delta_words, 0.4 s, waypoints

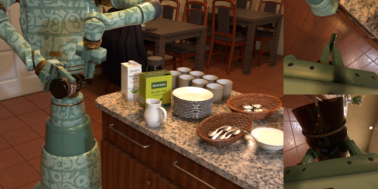R -256 448 1213, 73 33 -60, 36 -93 -7, 72. L -202 437 1358, -15 97 16, 89 21 -41, 9. Camera 1533, 1 36 93, 100 -2 0

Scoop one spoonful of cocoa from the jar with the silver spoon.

R up 1 tipaway 0 close 9 L left 16 down 1 near 32 tipnear 3 tipleft 1 close 9
